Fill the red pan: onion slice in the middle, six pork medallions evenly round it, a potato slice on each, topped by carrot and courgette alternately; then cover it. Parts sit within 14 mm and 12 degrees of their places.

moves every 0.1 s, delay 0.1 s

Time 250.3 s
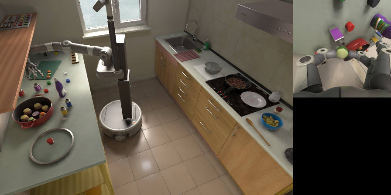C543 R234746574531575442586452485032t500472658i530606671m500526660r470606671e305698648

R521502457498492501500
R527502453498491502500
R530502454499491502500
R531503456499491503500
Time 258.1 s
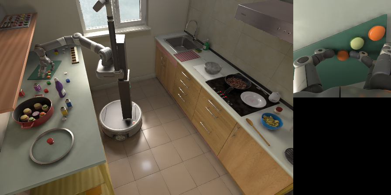C543 R230775649501600497465497406042t500466657i530622659m500531660r470622659e319696693

Rt500499501
R500502500t500499502m500501501
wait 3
Rm500501500
hold
Rt500498502
hold
hold
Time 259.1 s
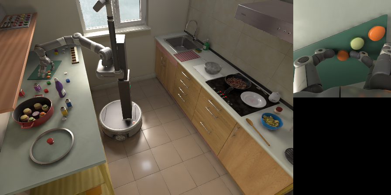C543 R230775649501600497465498406043t500466658i530622659m500532660r470622659e319696692

Rt500498502
hold
hold
Rt500498502
hold
hold
Rt500498502
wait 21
Rt500498501
hold
hold
hold
hold
hold
hold
hold
hold
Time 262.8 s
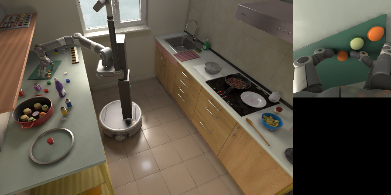C543 R230775649501600497465498406044t500465658i530622659m500532660r470622659e319696692

R499502500t500499502
R497501501
R494501501
R493501502t500500501
R496502501
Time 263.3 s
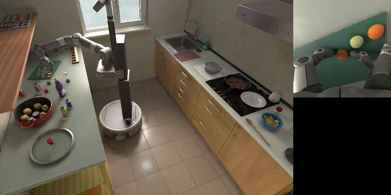C543 R229775649501600497465498406044t500465659i530622659m500532660r470622659e318696691

R499503500
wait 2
Rt500500501
R500503499501500500500t500509500i500502498m500492500r500502498
R500504499502500501500t500513499m500488500
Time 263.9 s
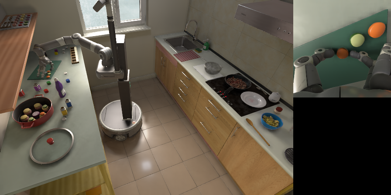C543 R228775649501600498465498407043t500466658i530622659m500532660r470622659e317696690

R500503499502500501500m500488500
R500503499t500499499m500499499
R499502500t500498499i500499501m500498498r500499501
R499500500i500496503r500497503
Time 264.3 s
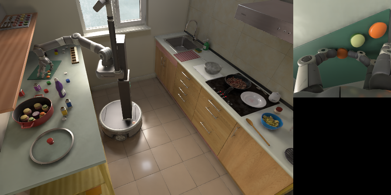C543 R228775649500600500465500407030t500473658i530621660m500526660r470621660e317696690

R500497500499500501500t500502499i500495504m500497499r500495504
R501494500498500502500i500495504r500495504
R503491494497500503500i500495504m500498500e506501511
R506488483496500505500r500497502e508501514
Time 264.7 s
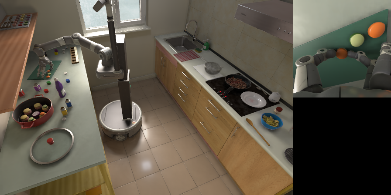C543 R228773649498600498465497406031t500471658i530616664m500525659r470617664e319696692

R510485472494500506500i500499501r500498501e508500514
R514482462493500506500t500502500e510497513
R515480456493500507500i500502499m500497499r500497502e507499510
R515479454493500507500e506500508
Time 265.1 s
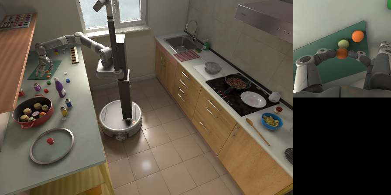C543 R232766635489599489465486407031t500472658i530615665m500526660r470614666e323695698

R515480454492500507500e503502505
R515481454492501506500e501502502
R515483453493503505500e498503498
R514485452493503504500t500502499r500498501e495503494
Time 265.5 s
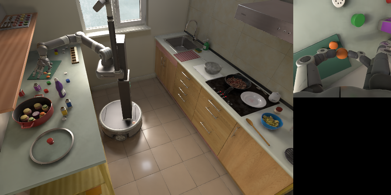C543 R238758617479596480466474409031t500472658i530614666m500526660r470611667e323695699

R513487451494503504500m500496499r500497501e492502489
R513488450494503504500i500501499r500497502e489502484
R513490450495503503500r500497502e488502481
R512492450496503502500t500503499i500501499e486501476
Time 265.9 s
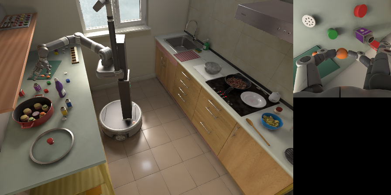C543 R244752595472592473463464414031t500472658i530614666m500525660r470608669e320696694

R510494449496504502500e485501472
R510496448496504501500e485500469
R510497448497503501500e485500465
R509498448498503501500e486500462
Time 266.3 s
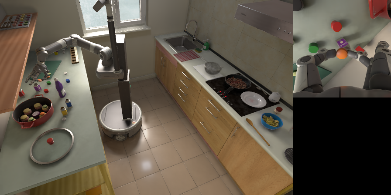C543 R249749569468590470459458419030t500472658i530611668m500525660r470607670e312695677

R508499448497503501500e488499461
R507499448497503501500e489501459
R506500448497503501500e491502458
R506501447497503501500e493503457
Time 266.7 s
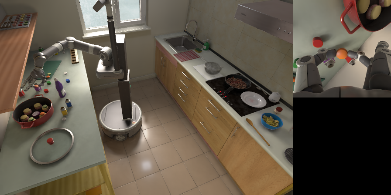C543 R252749549466589469456455422030t500472658i530611668m500525660r470607670e308695664

R505501448497503501500e495503456
R504501448497503501500e497504454
R502502448497503501500e500504453
R502503447497503501500e502506450
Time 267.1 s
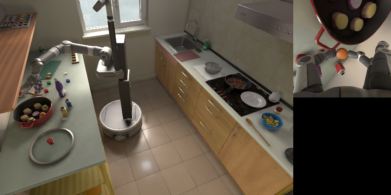C543 R254749522464587467452452427030t500472658i530611668m500525660r470607670e305697637

R502503447497503501500e505507450
R501503448497503501500e508508449
R500503448498503500500e514506447
R500502448498502500500e518505444
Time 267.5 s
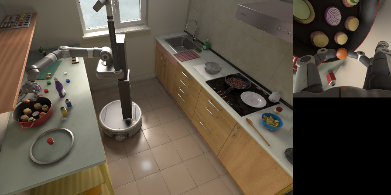C543 R255750501462586466448450430030t500472658i530611668m500525660r470606670e308699620

R500500455499501499500e520507447
R499499467500500497500
R498499476501500495500
R498500484501500495500
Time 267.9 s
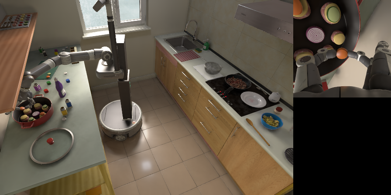C543 R255751481466588467445453432030t500472658i530611668m500525660r470606670e320701591

R500502491501499496500
Rt500502499m500497499
Rr500501499
Ri500505496r500502498
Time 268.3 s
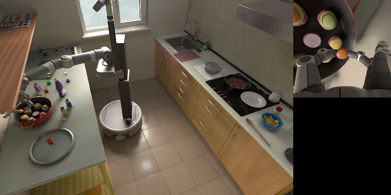C543 R255752477471590468443456430030t500472658i530611668m500525660r470606670e324701584

R500500500r500503498
hold
R499506500
R499513500501500499500
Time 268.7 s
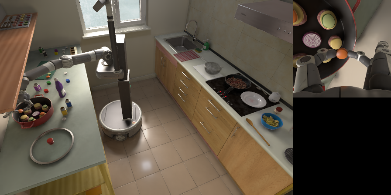C543 R255752477470590467443456431030t500472658i530611668m500525660r470609668e324702585

R499521499
R499527499
R499525500500501499500
R499516501
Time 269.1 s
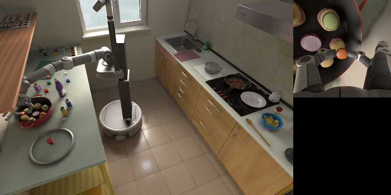C543 R254761477471590468443457430030t500472658i530611668m500525660r470610668e325705583

R500508500500500500500
hold
hold
hold
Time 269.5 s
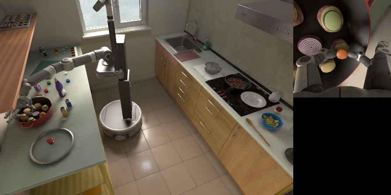C543 R254765477472591469442458430030t500472657i530611668m500526660r470609668e325708583

hold
Rt500501500i500505496r500501500
Ri500502498m500499500
Rt500499500i500501500m500501500r500499500
Rt500498500m500502500r500499500
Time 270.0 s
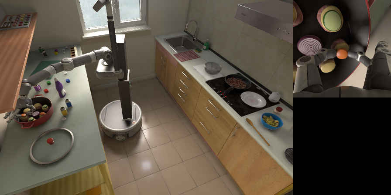C543 R254765477472591469442458430031t500472658i530610669m500526660r470611668e325708583

Rt500497500i500502499m500503500
Rt500496500i500501500m500503499
Ri500501500m500503500r500502499
Ri500507495m500502500r500508495
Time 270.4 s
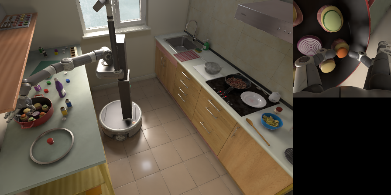C543 R254765477472591469442458430038t500469658i530611668m500530660r470610668e325708583

Ri500508494r500511492
Ri500509492r500510492
Ri500508493r500507494
R500497501500500501500i500505496r500505496
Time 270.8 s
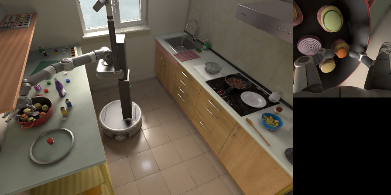C543 R254765477472591469442458430040t500468658i530618663m500531660r470622659e325708583

R500493503499500503500
R500489511498502504500i500505496e479497530
R500487521497503504500
R499486529497504504500
